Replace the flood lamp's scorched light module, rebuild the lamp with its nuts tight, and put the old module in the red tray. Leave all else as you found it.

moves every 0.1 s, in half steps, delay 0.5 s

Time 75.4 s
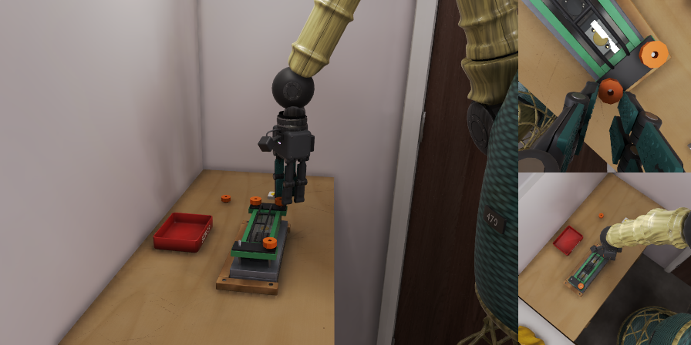C521 R521600480500600500452500588025e580437473

R487498500499424502500
R494498499499470502507
R505498498499534502500
R517500498500590500500e509474412
R522500496500614500500e508472388
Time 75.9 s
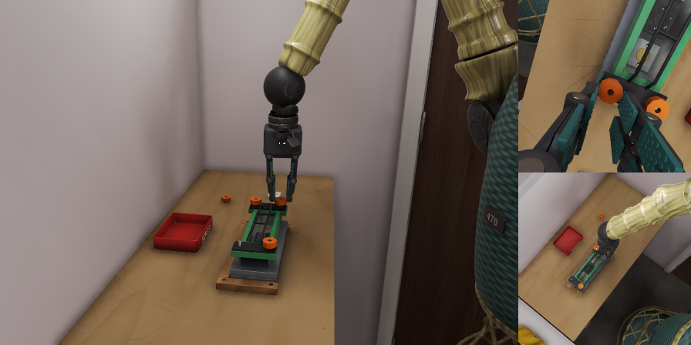C521 R516600483500600500400500495025e579441501

R520498493500620500500
R519500490500620500500
R516500488498618499500
R511500483498620499500
R509500480498618499500
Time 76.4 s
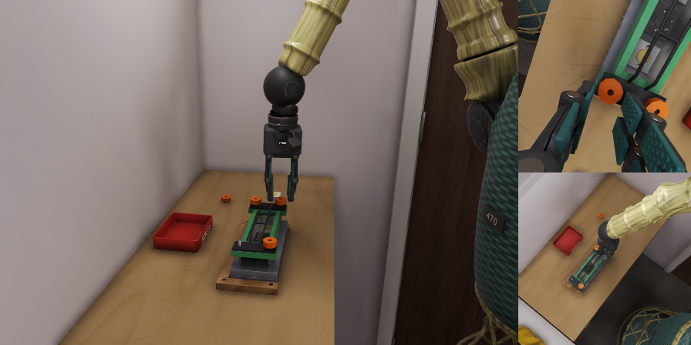C521 R517600483500600499401500514032e579441502

R505500478499618497500
R500500479501610498500e498514390
R499500486500578500500e500512420
R499500493500532500491
R501500507500464500500
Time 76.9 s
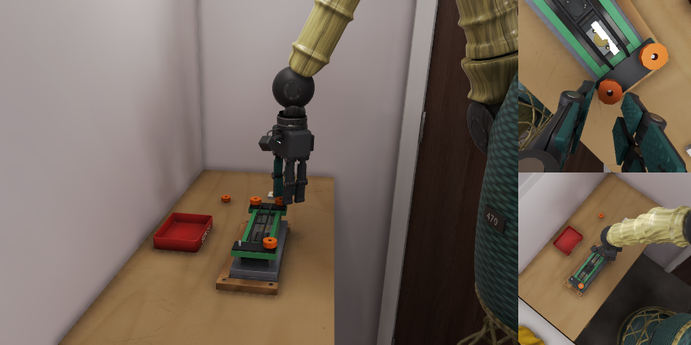C521 R521600479499600499481500598032e580437469

R501500519500410500500
R498500521499384502496
R493500521500378500500
R491500518500380500500
R485500515500380500500
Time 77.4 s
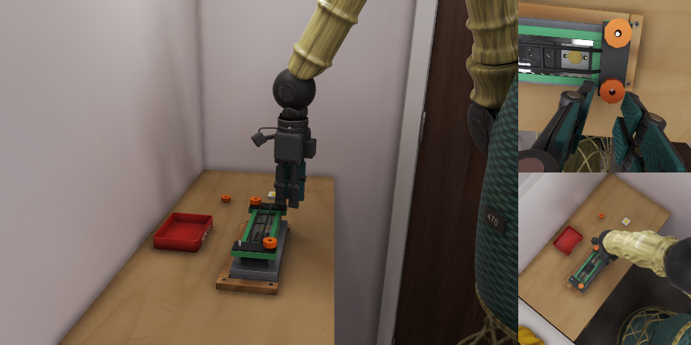C521 R521600476500600500533500594027e579439452

R483500511499378502500e497510603
R480500507499378502500
R480500503499378502500
R480498499499386502500
R486498497499418502500
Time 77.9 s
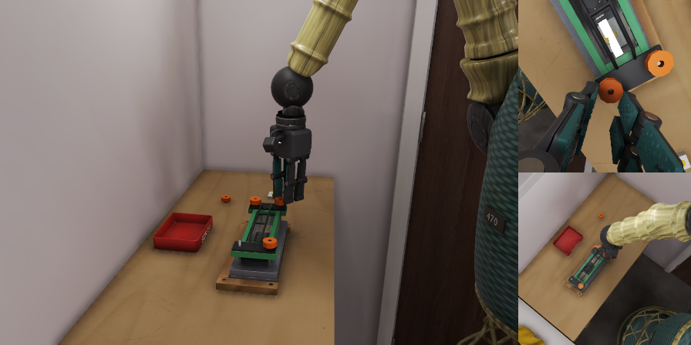C521 R520600481500600500435500576025e580437478

R495498497499464502510
R505500498499532502507
R516500500499588502500
R520498497500614500500
R520498493500620500500
